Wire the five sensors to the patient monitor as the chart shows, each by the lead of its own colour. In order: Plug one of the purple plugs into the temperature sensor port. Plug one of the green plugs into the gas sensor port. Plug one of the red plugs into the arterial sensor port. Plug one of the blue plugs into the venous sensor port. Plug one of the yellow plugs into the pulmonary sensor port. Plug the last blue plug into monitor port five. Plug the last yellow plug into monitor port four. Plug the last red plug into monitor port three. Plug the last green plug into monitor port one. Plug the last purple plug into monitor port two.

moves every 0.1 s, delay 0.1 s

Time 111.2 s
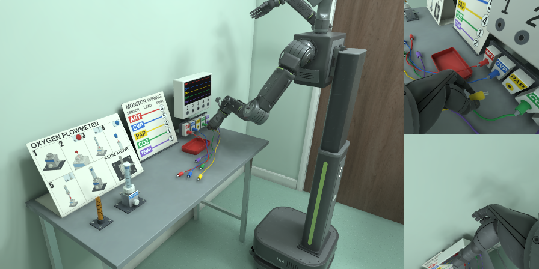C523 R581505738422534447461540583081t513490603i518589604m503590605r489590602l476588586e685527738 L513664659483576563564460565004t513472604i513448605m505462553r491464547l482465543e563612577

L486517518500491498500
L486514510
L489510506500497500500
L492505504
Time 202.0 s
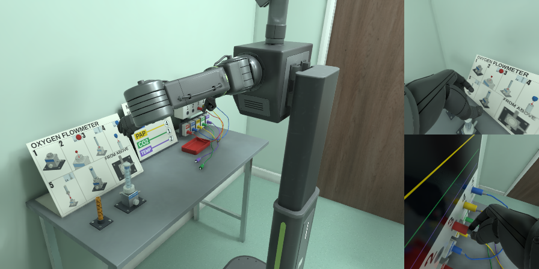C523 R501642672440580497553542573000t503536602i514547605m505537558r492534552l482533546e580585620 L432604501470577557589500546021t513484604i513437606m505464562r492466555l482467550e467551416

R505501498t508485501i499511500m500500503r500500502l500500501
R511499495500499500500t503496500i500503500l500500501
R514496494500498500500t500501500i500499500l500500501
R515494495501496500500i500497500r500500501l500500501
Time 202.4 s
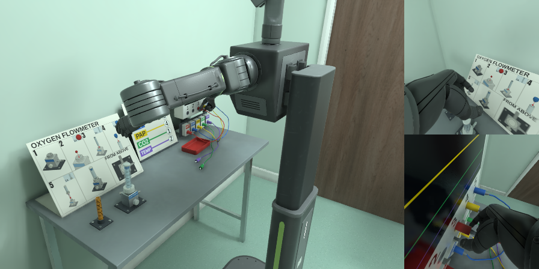C523 R502643672440580497553542574018t514518604i513560605m505536562r492534554l482533548e581585620 L430605502471577557589500546021t513484604i513437606m505464562r492466555l482467550e467551416

R514491496501494501500l500500501
R514486494502490502500i500499500l500500501
R515480491503485502500l500500501
R515478484505479503500e536482505
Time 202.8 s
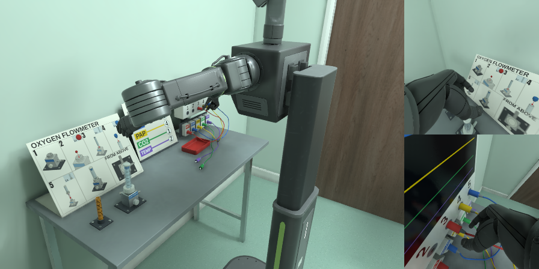C523 R506639670440579494546541578015t513520605i513558605m505536562r492534555l482533549e588583621 L431605502471577557589500546021t513484604i513437606m505464562r492466555l482467550e467551416

R513480476506474504500e537480504
R508490465507470505500
R503502456507469505500
R498513448507468505500
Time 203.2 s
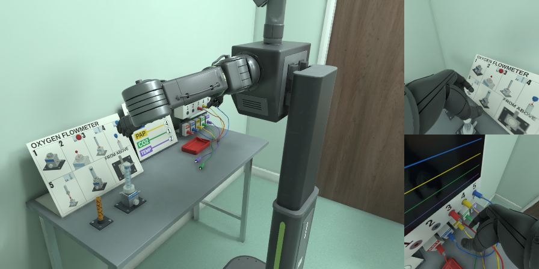C523 R510634662440578482519536591015t513520605i513559605m505536562r492534555l482533550e601577622 L431605502471577557589500546021t513484604i513437606m505464562r492466555l482467550e467551416

R496519444507467505500
R495523441507467505500
R495524441507467505500
R495524441507467505500
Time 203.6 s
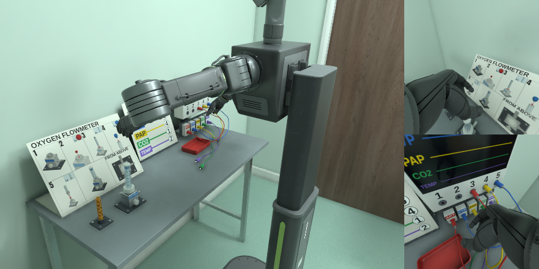C523 R509640643446577467483528594015t513520605i513559605m505536562r492534555l482533550e607577620 L431605502471577557589500546021t513484604i513437606m505464562r492466555l482467550e467551416

R495524441507467506500
R495524441507467506500
R495524440507468505500
R495524440507468505500
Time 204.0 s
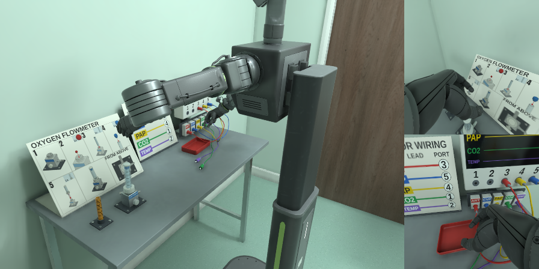C523 R507648625455578456451520585015t513520605i513559605m505536562r492534555l482533550e608581618 L431605502471577557589500546021t513484604i513437606m505464562r492466555l482467550e467551416

R495524440507468505500
R495524440507467505500e477505503
R495524442507468505500
R495522445507469505500
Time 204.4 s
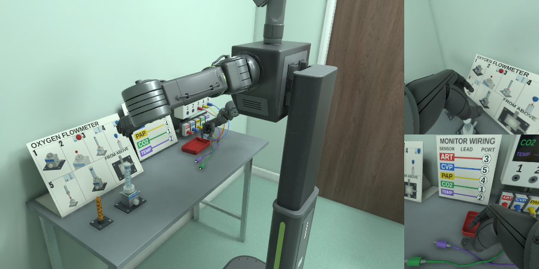C523 R505657603470580448419508558015t513520605i513559605m505536562r492534555l482533550e604584618 L431605502471577557589500546021t513484604i513437606m505464562r492466555l482467550e467551416

R496520450506472504500
R497515460505478503500
R498511472503485502500
R499505484502492501500
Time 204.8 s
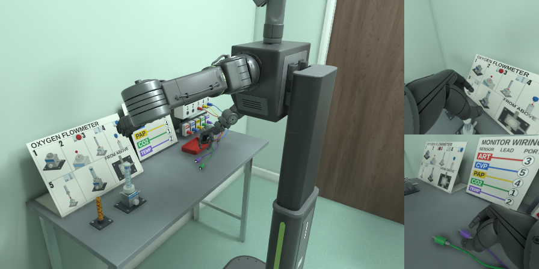C523 R504664587483582446405501532015t513520605i513559605m505536562r492534555l482533550e593585619 L431605502471577557589500546021t513484604i513437606m505464562r492466555l482467550e467551416

R501502492
hold
hold
hold
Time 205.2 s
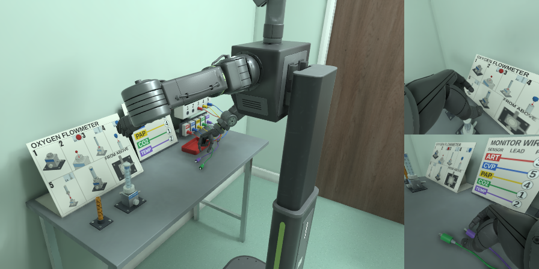C523 R504665584485583446404500527015t513520605i513559605m505536562r492534555l482533550e591586619 L431605502471577557589500546021t513484604i513437606m505464562r492466555l482467550e467551416

hold
R500502496
R499506492500501500500
R498512484500503501500
R498518478500504501500
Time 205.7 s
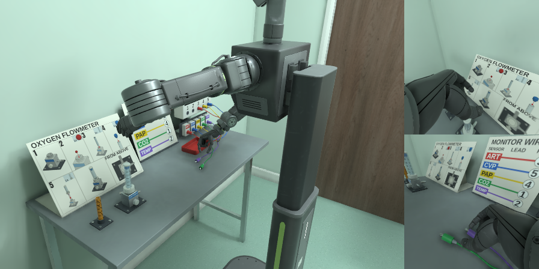C523 R503666583485583446404501528015t513520605i513559605m505536562r492534555l482533550e591587618 L431605502471577557589500546021t513484604i513437606m505464562r492466555l482467550e467551416

R498521475500504501500
R497522476500504500500
R497521481
R497520486
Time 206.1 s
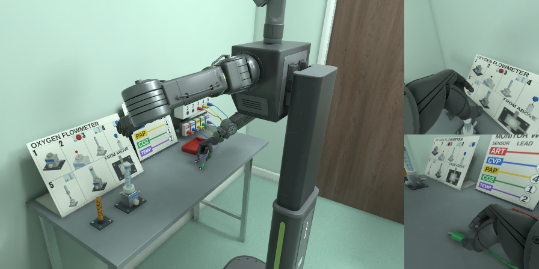C523 R502673575482583447405500532015t513520605i513559605m505536562r492534555l482533550e593597610 L431605502471577557589500546021t513484604i513437606m505464562r492466555l482467550e467551416

R498516491
R499513495
R500508498
R501505499
